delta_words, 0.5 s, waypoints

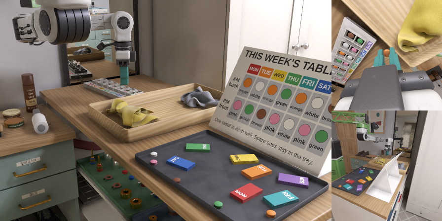R -160 351 1302, 0 100 -1, 4 -1 -100, 17. Base. Camera 464, 0 34 94, 100 0 0

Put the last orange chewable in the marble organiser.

R left 86 away 190 tipaway 0 close 16 B500500500
